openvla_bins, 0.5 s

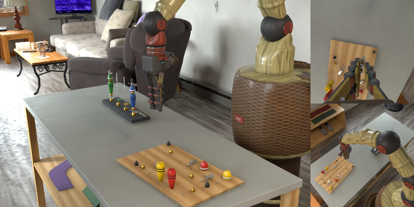R 8 1 1402, 3 95 30, 66 -25 71, 9. Base. Camera 628, -3 -95 -31

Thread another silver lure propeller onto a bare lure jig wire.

95 86 205 129 132 129 0 128 128 128
